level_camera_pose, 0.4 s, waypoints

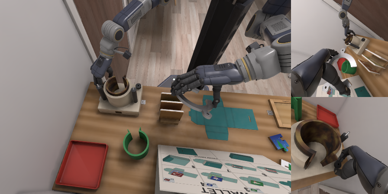R -198 574 416, 0 100 0, -66 1 -75, 26, tips 15 27 124, 23 67 125, 7 68 126, -10 43 56, -22 42 51. L 137 389 227, -33 90 -29, 91 22 -36, 96, tips 14 23 118, 22 -110 122, 4 -110 124, -12 -106 122, -27 -101 104. Base. Camera 640, -2 86 50, 100 2 0
R450643354500600500434501425026t500500500i500500500m500500500r500500500l500500500 L534597307467590471591522464096t500500500i500500500m500500500r500500500l500500500 B500500500

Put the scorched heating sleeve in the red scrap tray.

R450631354500600501434501425076t500471501i500529500m499528500r500498506l500499504 Lt498490503i497514504m501506501r503506502l500499499
